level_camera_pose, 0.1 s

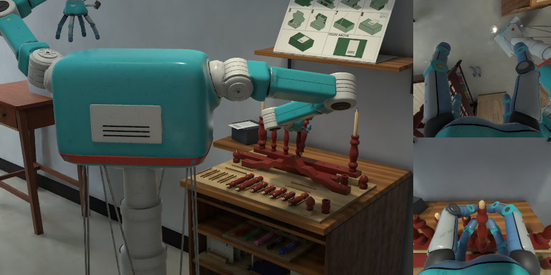R 354 544 1936, 64 24 73, 41 69 -59, 26, tips 0 -19 122, 19 0 122, 0 20 122, -20 0 122. L -463 242 2003, 0 100 0, 99 0 -11, 126, tips 0 73 123, 73 0 123, 0 -73 123, -73 0 123. Base. Camera 746, 0 30 95, 100 1 0
R589636734564524573541569441026t500500500i500500500m500500500r500500500 L384560751500600500599500489126t500500500i500500500m500500500r500500500 B500500500

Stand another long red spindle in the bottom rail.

R593637733566509575548571448010t500507497i488497494m500489496r512497495
